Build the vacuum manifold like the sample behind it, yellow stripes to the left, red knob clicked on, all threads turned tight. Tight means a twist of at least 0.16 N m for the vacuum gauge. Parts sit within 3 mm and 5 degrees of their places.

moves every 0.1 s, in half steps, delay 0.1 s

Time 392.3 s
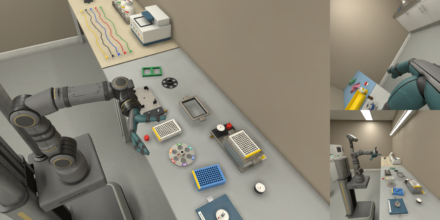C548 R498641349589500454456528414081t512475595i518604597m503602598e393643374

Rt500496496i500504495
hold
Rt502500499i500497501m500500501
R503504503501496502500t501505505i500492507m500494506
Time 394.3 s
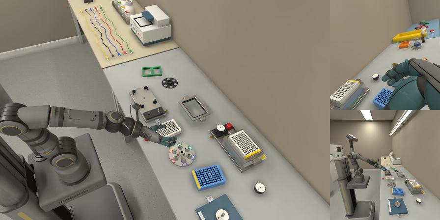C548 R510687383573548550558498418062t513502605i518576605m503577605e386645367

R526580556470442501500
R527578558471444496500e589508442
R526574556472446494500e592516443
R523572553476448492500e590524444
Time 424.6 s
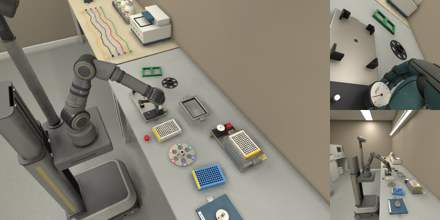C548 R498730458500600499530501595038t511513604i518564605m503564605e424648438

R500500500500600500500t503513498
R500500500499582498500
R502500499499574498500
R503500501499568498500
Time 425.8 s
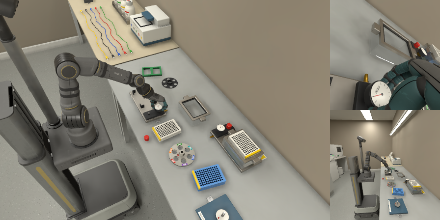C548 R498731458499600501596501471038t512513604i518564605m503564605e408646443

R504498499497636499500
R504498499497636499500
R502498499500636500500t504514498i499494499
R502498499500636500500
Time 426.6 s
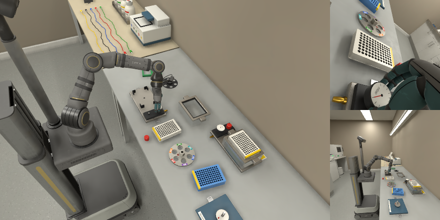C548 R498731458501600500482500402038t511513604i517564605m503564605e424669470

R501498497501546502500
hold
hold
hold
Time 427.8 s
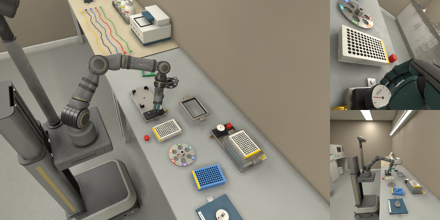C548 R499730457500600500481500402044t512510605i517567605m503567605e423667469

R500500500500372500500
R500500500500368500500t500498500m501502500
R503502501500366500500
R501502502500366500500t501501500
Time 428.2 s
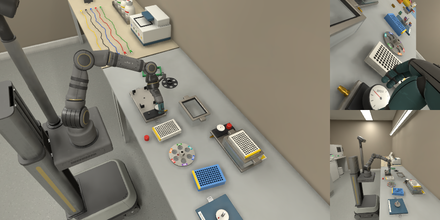C548 R499730457500600500551501414053t512506605i517572605m503572605e410654458

R501502502502366499500
R501502502502372499500
R501502502502390499500
R501502502502410499500
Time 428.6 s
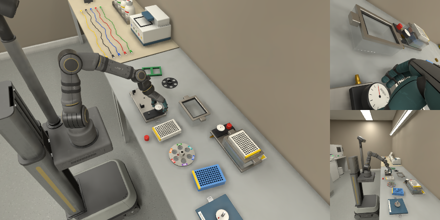C548 R498730458499600500596501474053t513506605i517572605m504572605e409645436

R500500500500426500500
R500498500500432500500
R502498499500436500500
R502498499500438500500
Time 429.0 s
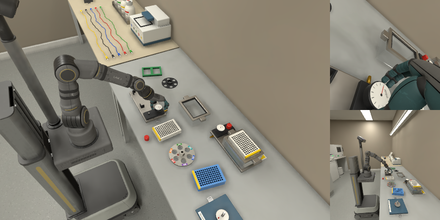C548 R498731458499600500598501518053t513507605i517572605m504572605e410644427

R502498499500440500500
R500498500502440499500
R500498500502428499500
R501498502502410499500
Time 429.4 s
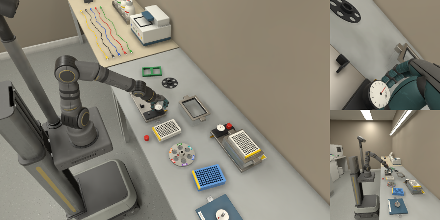C548 R498731457499600500587501549053t513507605i517572605m504572605e412644429

R503498501502390499500
R503498503503376497500
R503498501504368499500
R500500500504366499500
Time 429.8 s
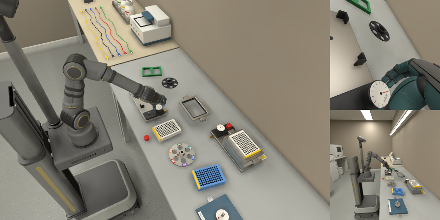C548 R498730458500600500542501591053t513507605i517572605m504572605e423648438

R499500498503374501500
R497500497503392501500e577550526
R497500497501420502500
R497500499500452500500
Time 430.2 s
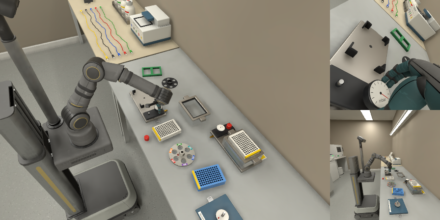C548 R498730458500600501474499596053t513507605i517572605m504572605e437657442

hold
hold
hold
R500500500500504500500t500501500i501498500m500498500
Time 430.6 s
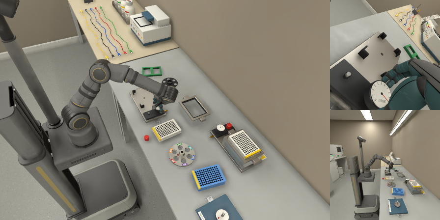C548 R498730458500600501460499592053t513507605i517572605m504572605e438658443

R499500503498510501500t500507500i501493500m500493500
R499500503498520501500t500511500i500488500m500488500
R499500503498530501500t500511500
R500500500500548500500t500502500i500499500m500500499
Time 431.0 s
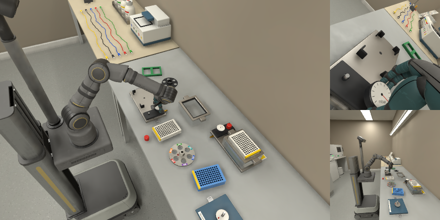C548 R498731458500600500468500595039t513513605i518564606m504564606e437656443

R502500499500568500500t501506499i500498499m500501499
R502500499500594500500t501511498i500495499m500500499
R500498500500616500500
R500498500500628500500t502513498i499491499m500495499
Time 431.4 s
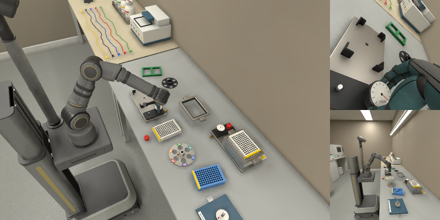C548 R498731458499600500515501599039t512514604i518565605m504565605e427650439

R501500502500630500500
R503500501500614500500
R502500499499596498500
R502500499497580499500
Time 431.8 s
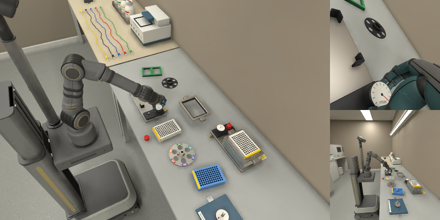C548 R498731458499600500574501567038t512514604i518564605m504564605e414644431

R502500499497572499500
R503500501500568500500
R503500501502564499500
R503500501502562499500e491500510
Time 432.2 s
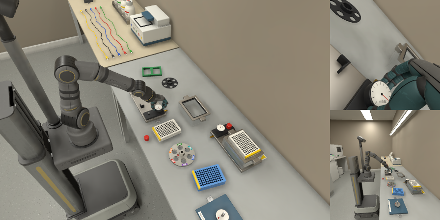C548 R498731458499600500594501533038t512514604i518564605m504564605e410643427

R504500500499562498500
R504500500497580499500e480510581
R506498498497604499500
R506496498497626499500
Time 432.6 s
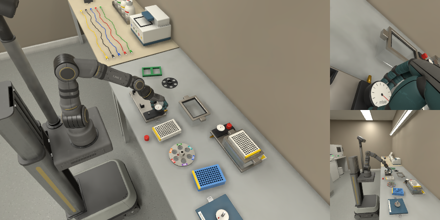C548 R498731458499600500600501491038t512513604i518564605m504563604e408645436

R504496499499634498500
R504498499499638498500
R503498497500636500500
R503498497498636501500
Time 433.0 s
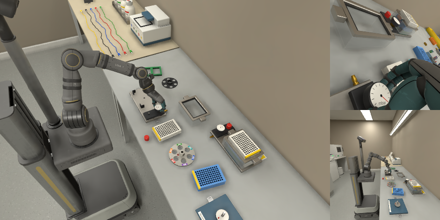C548 R498731458500600500565500424038t511512605i517563605m504563604e407656462

R501500497498636501500t504514498i500494499m500498500
R501500497498636501500
R501500497501636502500
R501500497501620502500
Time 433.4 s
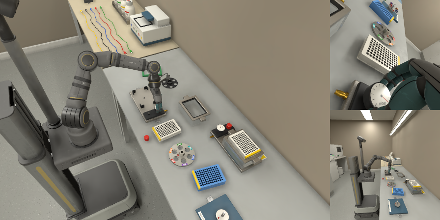C548 R498731458501600499494499400038t511512605i518563605m503563605e420670472

R501500497501600502500t505515498
R501500497501564502500
R503500497503534501500
hold
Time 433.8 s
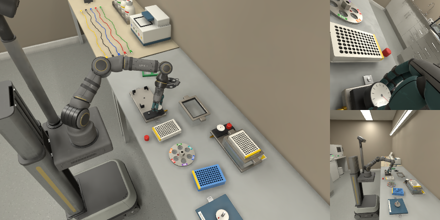C548 R498731458500600499451499413038t511513605i518564605m503563605e431676472

R503498497503504501500
hold
hold
R503500497503498501500t504508499i500495499m500498499
R504498494503492503500t501501500i500499500m500499500
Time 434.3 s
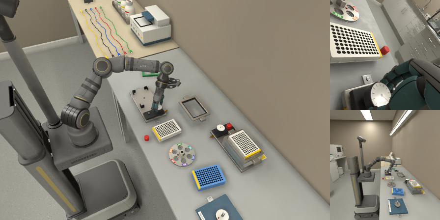C548 R498731458500600499450500414038t511513605i518564605m503564605e431676472

R504498494503482503500t500499500i500501500m500501500
R504498494503470501500t500498500i500502500m500502500
R503500497501446502500t500499500i500503500m500502500
R502500499500424500500t500498500i500503500m500503500
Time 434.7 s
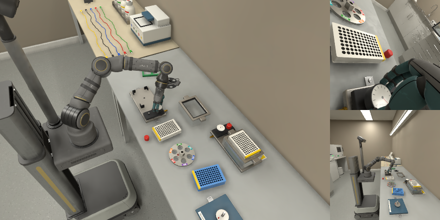C548 R499731457500600501463500407043t511510605i518566605m503565605e428674472

R500500500500398500500t501495500i500506500m500506500
R500500500502382499500t501495500m500506500
R500500500502372499500t501497500i500504500
R500500500500368500500t501499500
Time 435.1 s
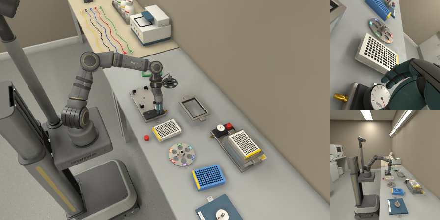C548 R499731457500600501516501401052t512506605i518571605m503571605e418667471

R501500502500368500500t501501500
R501502502500368500500
R501502502502368499500
R501502502502370499500
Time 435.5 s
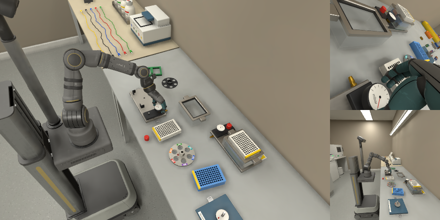C548 R498731457499600500585501448053t513506605i518572605m503572605e406650453

R501502502502386499500
R501502502502406499500
R502502499502424499500
R500500500502430499500
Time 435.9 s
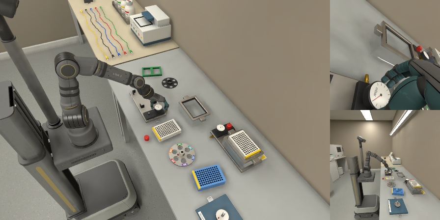C548 R498731458499600500600501505053t513506605i518572605m503572605e409644431

R502498499502434499500
R502496499500436500500
R502496499500438500500
R500498500500434500500
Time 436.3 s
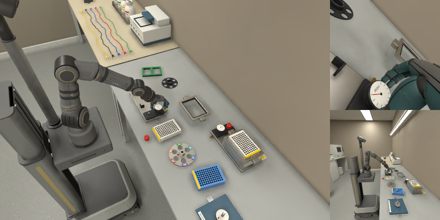C548 R498731458499600500592501540053t513506605i518572605m503572605e411644428

R500498500502420499500
R501498502504400499500
R503498503504382499500
R503498503504372499500
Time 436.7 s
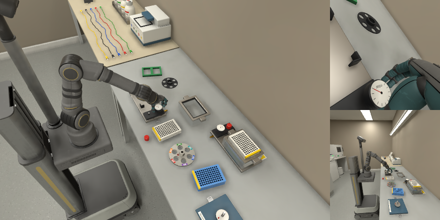C548 R498731458499600500560501580053t513506605i518572605m503572605e417646434

R503498501504368499500
R499500498504368499500
R497500497502380499500
R497502497503400501500
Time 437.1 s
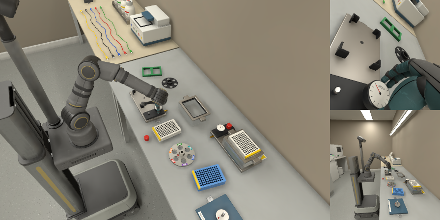C548 R498731458500600500489500599053t513506605i518572605m503572605e433654441

R497500499501434502500
R499500498501464502500
hold
hold
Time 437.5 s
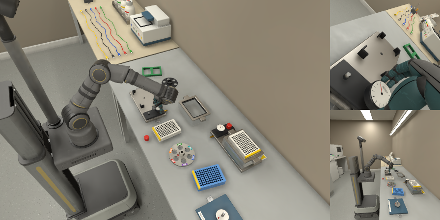C548 R498731458499600501460499592053t513506605i518572605m503572605e439658442

hold
R499500503499506498500t500503500i500496500m500496500
R499500503499510498500t500509500i500491500m500491500
R499500503499520498500t500511500i500488500m500488500
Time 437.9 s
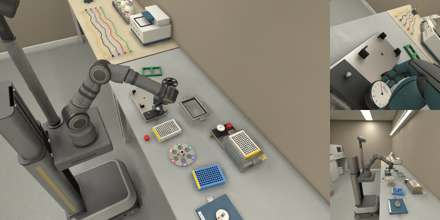C548 R498731458500600500462499593047t513509605i518568605m503569605e438657442

R501500502499530498500t500510500i500495500m500495500
R500500500497548499500t500499500i500499500m501500500
R502500499500570500500t501505499i500496499m500499499e451468491
R501500502500598500500t501512498i499491498m500496499
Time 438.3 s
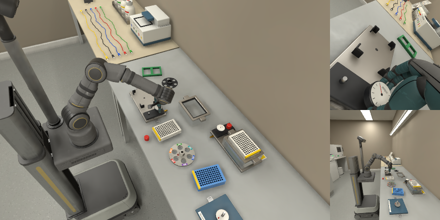C548 R498731458500600500485501599040t512512605i518565606m504565605e433654441

R502500499500622500500t502518497i499488498m500494499
R500498500500636500500
R502500499500638500500t502519496i500488498m500494499
R502500499500616500500
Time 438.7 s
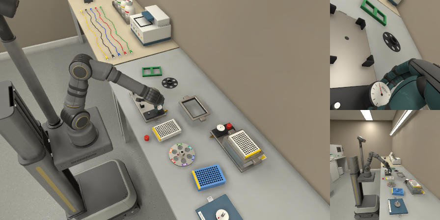C548 R498731458499600499555501584037t512514605i518564605m503563605e418646434

R502500499499590498500
R502500499499570498500t503518496
R502500499499562498500
R502500499500560500500
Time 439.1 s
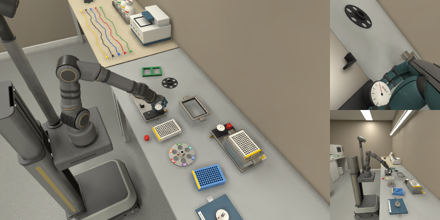C548 R498731458500600499587501549037t512514604i518564605m503563605e411644428

R503500501500558500500
R503500501500558500500
R503500501500558500500
R504500500499558498500
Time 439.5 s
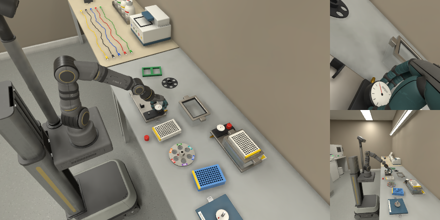C548 R498731458500600500598500518037t512514604i518564605m503563605e410643427

R504498500499566498500e494504545
R504498499499590498500t505518496i499487497
R506498498500618500500
R506496498499638498500
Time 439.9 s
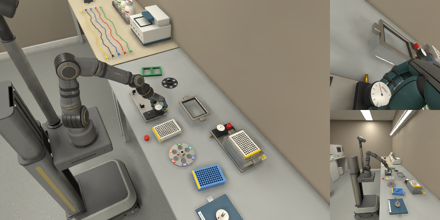C548 R498731458500600500598500481037t512513604i518563605m503563605e409644433

R504496499499644498500
R502498499499646498500i499490499
R502498499500642500500
R502498499501628502500
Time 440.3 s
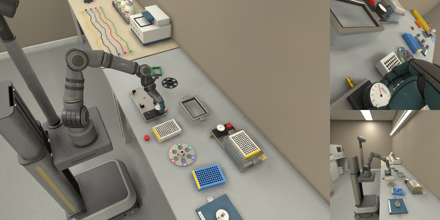C548 R498731458501600500545499411038t511512604i518562606m503562605e413656461

R502498499501612502500
R499500498501600502500t507520496i499490497
R499500498501594502500
R497500499501592502500
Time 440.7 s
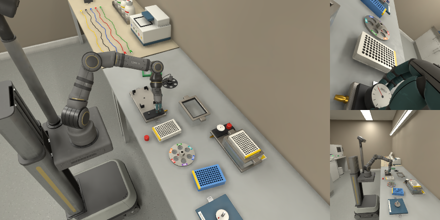C548 R498731458501600500486500401037t509513604i519562605m503563605e424667468

R497500499501586502500t510519497m500493498
R499500498501560502500
R497500499501532502500
hold
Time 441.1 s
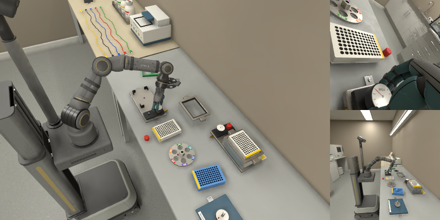C548 R499731457500600499450500413036t514514604i518562605m503564605e433672468

R496500501
hold
Rt503517497
Rt501508499i499496499m500496499
R496498501t500499500i500501500m500500501
Rt500499500m500501500
Rt500499500i500502500m500502500
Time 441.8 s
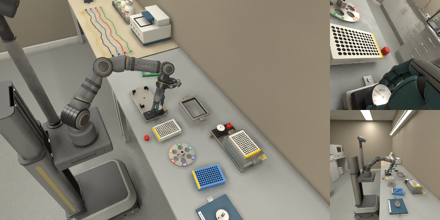C548 R498731457500600499449499414039t515512605i519563605m503564606e433672468

Rt500499500i500502500m500503499
Rt500497500i500503500m500504500
Rt499491500i499509500m500508500
Rt498493500
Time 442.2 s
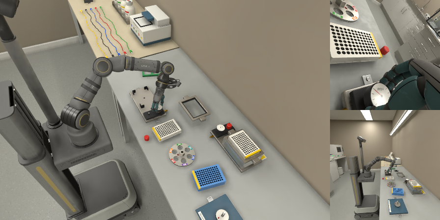C548 R498731458500600499449500414044t515510605i519566605m503568605e433672468

Rt498496500
hold
R501498497
hold
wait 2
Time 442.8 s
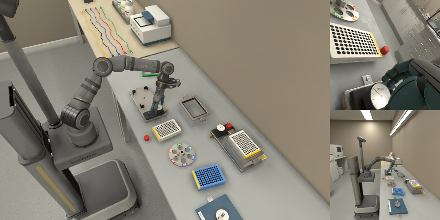C548 R498731458500600500449500414056t513505605i518573605m503573605e433672468

R502498499i500498500m501499500
R501492497499500498500t499505500i500495500m501495500
R500484494500500494500
R492470484497502480500
R484462470491502461500i500497500m500499500e420456505
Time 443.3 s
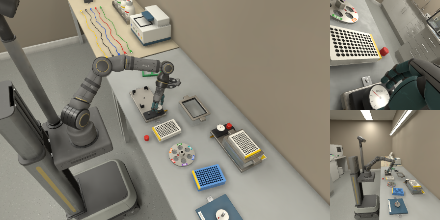C548 R498729457504600499449501414048t513509605i518569605m504569606e431671468

R472468449484502436500t501508499i500494500m500497499e374444508
R462480429478500416500t500501500i500500501m499500500e342450507
R454496408473500412500i500502500
R450502393468502418500m500501500
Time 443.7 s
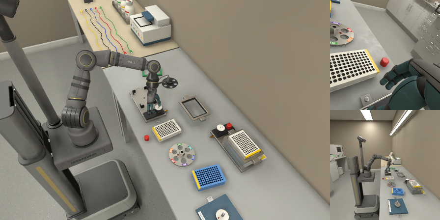C548 R494724446543589489451513414043t513512604i518567606m503568605e408662469

R450504386469504435500
R452504386469506452500e409560542
R459508394472510478500e454558541
R466518406474512499500e492546535
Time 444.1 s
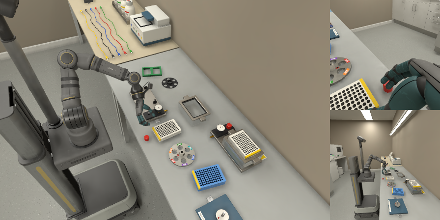C548 R486725427568568474453513413045t513511605i518569605m504568605e391669474

R476534428482510514500e524526523
R484546448487508516500e532518518
R490544469
R496534484496504506500
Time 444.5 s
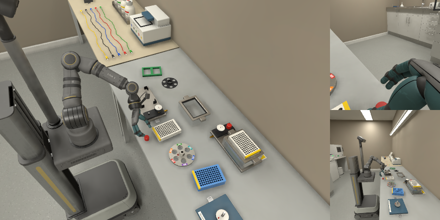C548 R483730417562570465449502414045t513511605i518569605m504568605e394672477

R500520494
hold
R502502499
hold
